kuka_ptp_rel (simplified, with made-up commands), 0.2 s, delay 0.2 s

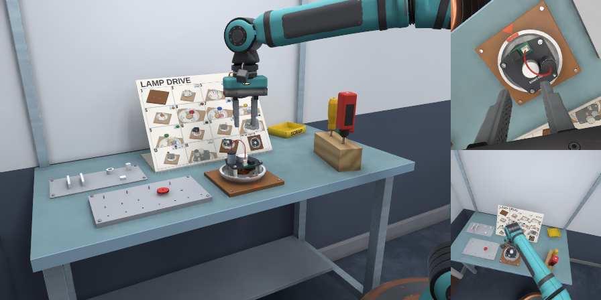R joints 8 -4 103 0 81 58, 608 -78 172, 0 0 -100, 92 40 0, 35. Base. Camera 369 840 410, 29 -90 -32, -95 -30 -3

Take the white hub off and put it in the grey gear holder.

PTP_REL {A1 0.18, A2 0.26, A3 0.38, A4 0.05, A5 -0.58, A6 7.53}
